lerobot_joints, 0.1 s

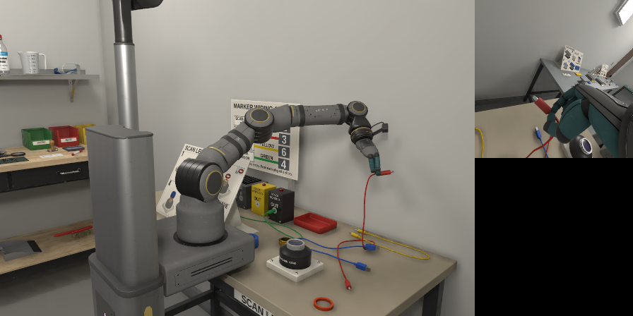R joints -12 58 -65 54 7 91 112, 505 -258 253, 12 -26 -96, -79 -61 7, 0, tips 15 32 90, 16 44 91, 5 37 53. Torso joints 595. Base. Camera -482 -811 531, 62 75 -21, 77 -64 0
{"j1.pos": -12.4, "j2.pos": 58.1, "j3.pos": -65.4, "j4.pos": 53.8, "j5.pos": 7.1, "j6.pos": 90.5, "j7.pos": 111.6, "grip.pos": 0, "thumb_x.pos": 15.1, "thumb_y.pos": 32.0, "thumb_z.pos": 90.2, "index_x.pos": 16.0, "index_y.pos": 44.3, "index_z.pos": 91.3, "middle_x.pos": 5.4, "middle_y.pos": 37.5, "middle_z.pos": 53.3, "t1.pos": 595.1, "forward.pos": 0.0, "left.pos": 0.0, "turn_left.pos": 0.0}

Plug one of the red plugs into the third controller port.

{"j1.pos": -15.4, "j2.pos": 56.3, "j3.pos": -65.8, "j4.pos": 54.6, "j5.pos": 6.0, "j6.pos": 90.2, "j7.pos": 110.0, "grip.pos": 0, "thumb_x.pos": 17.8, "thumb_y.pos": 50.4, "thumb_z.pos": 77.6, "index_x.pos": 20.0, "index_y.pos": 27.2, "index_z.pos": 77.8, "middle_x.pos": 5.4, "middle_y.pos": 37.6, "middle_z.pos": 53.3, "t1.pos": 595.2, "forward.pos": 0.1, "left.pos": -0.1, "turn_left.pos": 0.0}
